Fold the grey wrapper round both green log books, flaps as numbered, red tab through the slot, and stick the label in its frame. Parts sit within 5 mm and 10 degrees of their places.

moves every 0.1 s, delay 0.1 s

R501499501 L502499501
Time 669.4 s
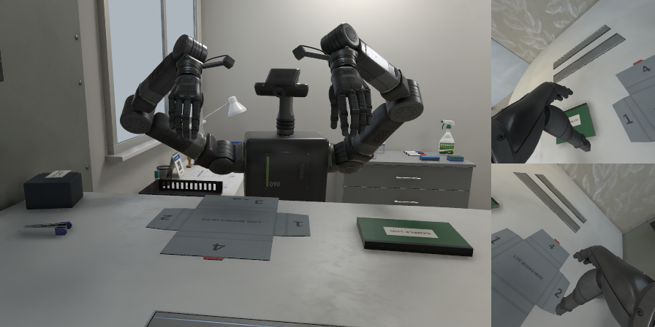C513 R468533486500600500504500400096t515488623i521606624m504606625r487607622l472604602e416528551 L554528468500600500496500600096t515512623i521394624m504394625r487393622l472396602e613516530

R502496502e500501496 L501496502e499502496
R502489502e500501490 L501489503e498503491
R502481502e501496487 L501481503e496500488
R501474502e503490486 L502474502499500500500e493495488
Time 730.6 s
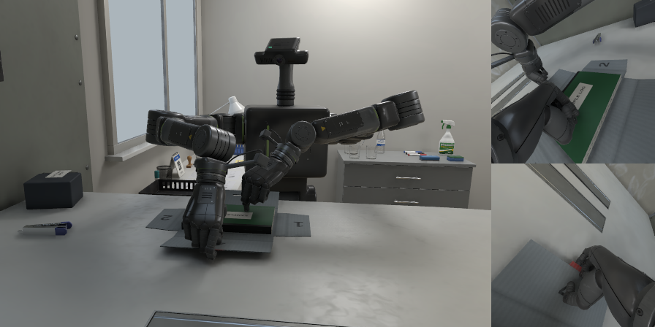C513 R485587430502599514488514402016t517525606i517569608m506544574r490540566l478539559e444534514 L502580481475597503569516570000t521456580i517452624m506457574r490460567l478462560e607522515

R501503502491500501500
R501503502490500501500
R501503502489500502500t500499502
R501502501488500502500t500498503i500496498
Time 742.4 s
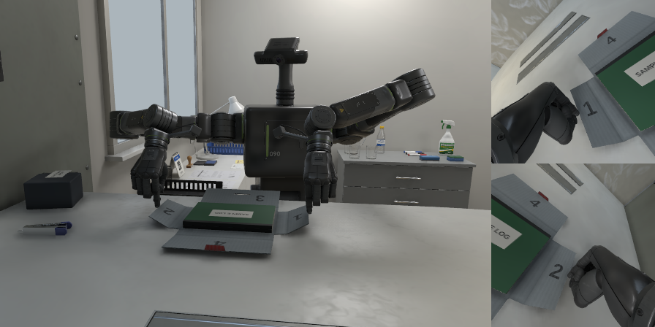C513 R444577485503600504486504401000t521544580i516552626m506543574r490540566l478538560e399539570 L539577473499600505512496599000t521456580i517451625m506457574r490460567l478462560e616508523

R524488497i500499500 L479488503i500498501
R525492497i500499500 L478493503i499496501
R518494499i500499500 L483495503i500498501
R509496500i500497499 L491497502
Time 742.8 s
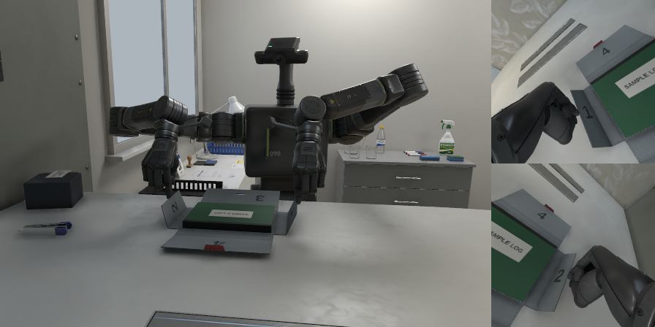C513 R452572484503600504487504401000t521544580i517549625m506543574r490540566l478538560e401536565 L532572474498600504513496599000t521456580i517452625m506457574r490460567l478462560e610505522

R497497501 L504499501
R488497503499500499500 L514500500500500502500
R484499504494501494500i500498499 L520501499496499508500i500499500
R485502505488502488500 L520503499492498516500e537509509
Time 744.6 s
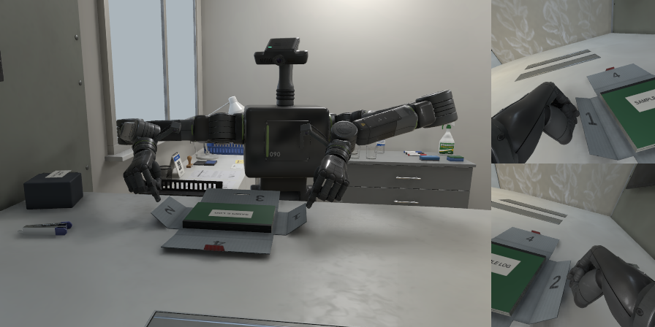C513 R444575485538587470476477405000t521544580i518548625m506543574r490540566l478538560e397547593 L540575472455587481502522597000t521456580i518454624m506457574r490460567l478462560e636522528

hold
R498506500499500497500 L504507499500500504500
R496514499499500493500e501505508 L506515498501500507500
R498523499499500492500e501505506 L503524498501500508500
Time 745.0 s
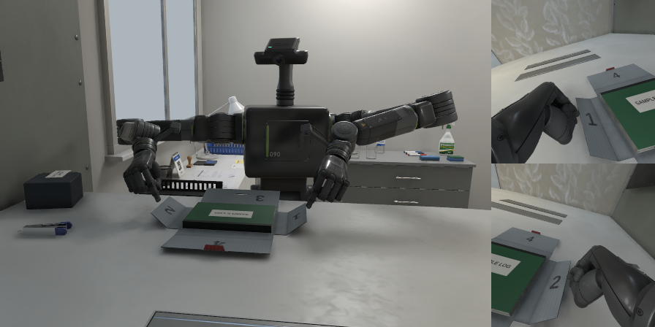C513 R443576484539587469476477406000t521544580i518548625m506543574r490540566l478538560e397547593 L540576472454587481502523597000t521456580i518454624m506457574r490460567l478462560e637523528

R506524497499500494500e500503501 L495525499501500507500
R517520497 L484519501
R526508496 L476508503e481506486
R527500497 L475500504e477498486
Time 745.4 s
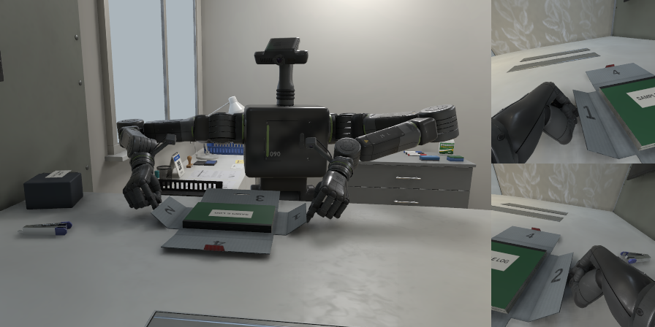C513 R445584483546583469474479406000t521544580i518548625m506543574r490540566l478538560e397549594 L538585471447583482500521598000t521456580i518454624m506457574r490460567l478462560e637532526

R523497498 L480497504
R518493499500500502500 L485493503499500498500i499498501
R516490499501500504500i499500500 L488491503499500496500
R515487499501500506500 L487488503499500494500i499497501
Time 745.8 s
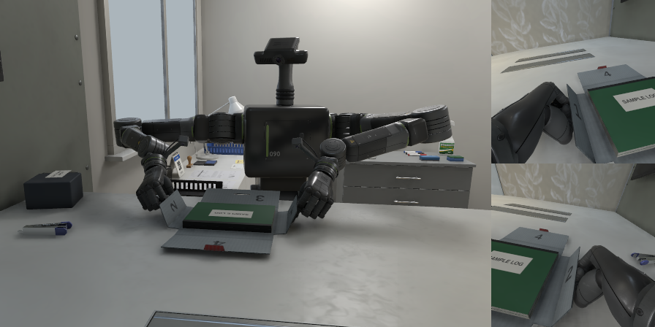C513 R453584482546583469474479406000t521544580i518548625m506543574r490540566l478538560e397547588 L529584472447583482500521598000t521456580i517453624m506457574r490460567l478462560e630531522

R517488498500499507500 L485488503499500493500
R517492498500499506500 L485492504499501494500
R515497498501499505500 L487497502500501495500
R510500498
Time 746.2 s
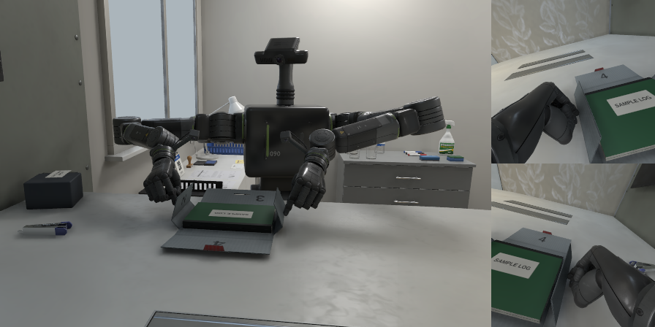C513 R458580482539587468476476406000t521544580i517549625m506543574r490540566l478538560e397545583 L525579473454587480501523597000t521456580i517451625m506457574r490460567l478462560e624526520

L496504500
Ri500499500 Li500499500
Ri500499500 Li500499500
hold
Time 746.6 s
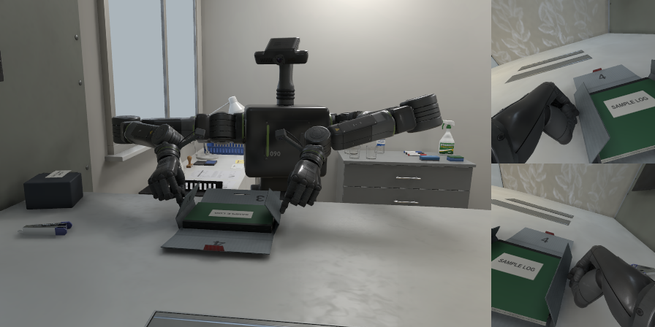C513 R460579482536588469477476406000t521544580i517549625m506543574r490540566l478538560e397544581 L524579473456588480502523597000t521456580i517452625m506457574r490460567l478462560e621524519

R503503499i500498499 L497505501501501499500i499497501
R505502499501500501500 L495504501501501498500
R507499499501500502500i499500500 L493501501499500497500i499498501
R507494499500500503500i500499500 L493497501496498496500i500499500e487492497
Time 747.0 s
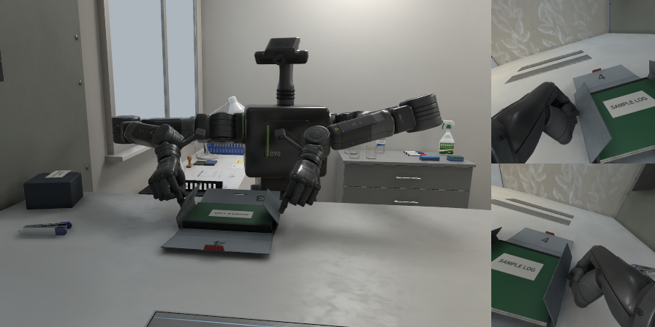C513 R460579481536588469477476406000t521544580i517547624m506543574r490540566l478538560e397544580 L523578473457588480502523597000t521456580i517451625m506457574r490460567l478462560e620524519

R505487500499501504500i500501500 L494490502489496496500i500502499e484490497
R501476501496502503500i500499500 L496481504482493496500
R497470503496500504500 L495478507478492497500i500499500
R494469503498495505500i500498499 L492480507479493497500i500498501
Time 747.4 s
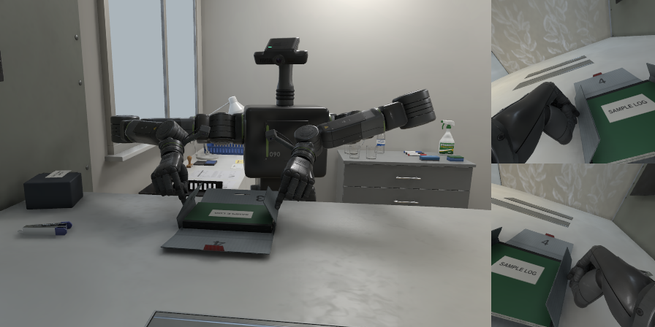C513 R461575481532589467476474406000t521544580i517547624m506543574r490540566l478538560e398543578 L520575473463587467499535594000t521456580i518455624m506457574r490460567l478462560e615521517

R493473501500487507500i500499500 L488489506484495498500
R494480498500480509500i500501501 L485499504491497499500i499498501e473501494
R496485496499475509500 L484507503496499500500i499498501e477506494
R498490496498473509500 L485510502e479507495
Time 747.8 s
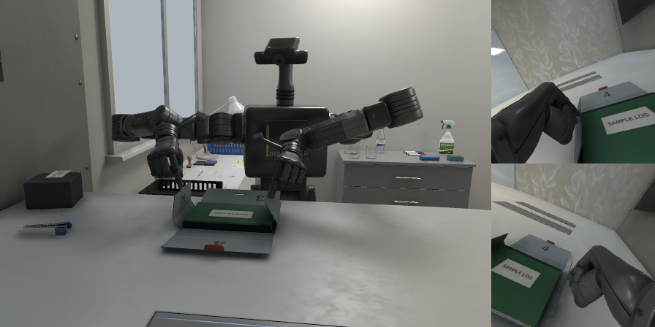C513 R458565481529591470492471405000t521544580i517547624m506543574r490540566l478538560e397543580 L516570474469578446494555584000t521456580i517453624m506457574r490460567l478462560e605520515

R499491496497472508500 L488513502e484510495
R500492496497473508500 L491514502e486510496
R499493496497475508500 L494515502i500501500e487509497
R499494497498478507500 L497513501i500501500e491507498
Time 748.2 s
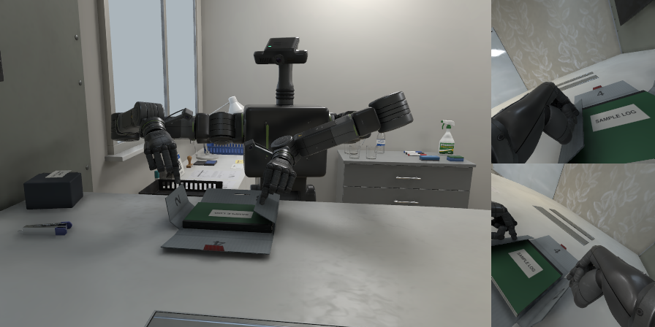C513 R457562480528593477529469410000t521544580i518546624m506543574r490540566l478538560e398542578 L511575475468578446494556583000t521456580i517451625m506457574r490460567l478462560e598524513

R500495498498482506500 L499511501i499500500
R501496499498486504500 L501509501i500499500
R501497499499491503500 L501505501
hold
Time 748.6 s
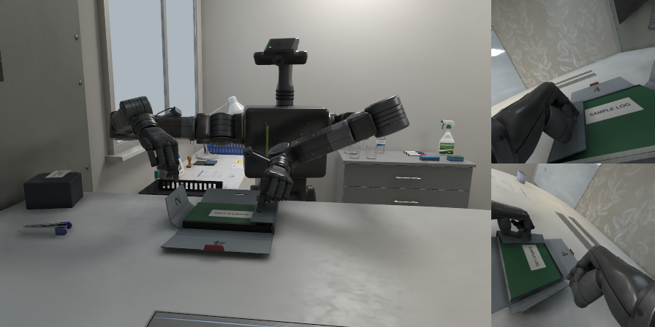C513 R456560479526595482553470421000t521544580i518546624m506543574r490540566l478538560e398540574 L509580475468578446494556583000t521456580i517452625m506457574r490460567l478462560e596526512

R501499501500499500500 Li499498501
Li499499501
Li499498501
Ri499502501
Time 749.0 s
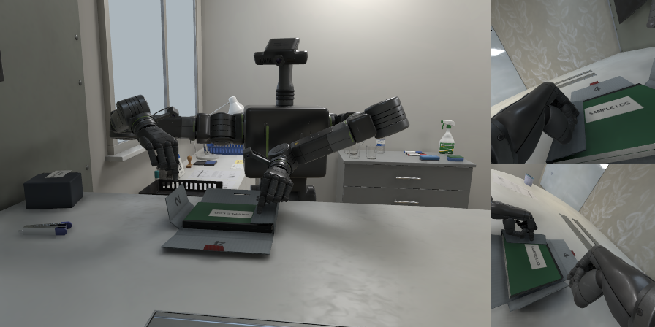C513 R456560479526595482556470423000t521544580i518546624m506543574r490540566l478538560e398540573 L509580475468578446494556583000t521456580i517452625m506457574r490460567l478462560e596527512

Rt499501508i498515504m500501505r500500501
Rt496488531i497542503m499510521r499502515l500499506 Li500501500
Rt496460541i501566492m498544539r497525542l498507529
Rt496431523i505565480m498577529r497561545l494542544
